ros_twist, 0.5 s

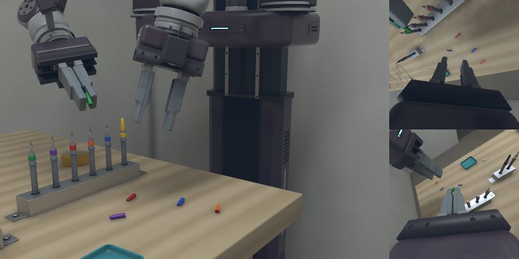R 541 58 156, 27 77 -57, 90 -41 -13, 6. L 524 178 135, 28 -13 -95, -68 67 -29, 34. Camera 982 553 251, -81 -54 -22, -55 83 -1

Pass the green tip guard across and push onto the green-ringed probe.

right_twist: {linear: {x: 0.084, y: -0.050, z: -0.027}, angular: {x: -0.74, y: 0.50, z: -0.02}}
right_gripper: {position: 0.000}
left_twist: {linear: {x: -0.027, y: 0.116, z: -0.118}, angular: {x: 0.60, y: -0.25, z: -0.32}}
left_gripper: {position: 0.034}
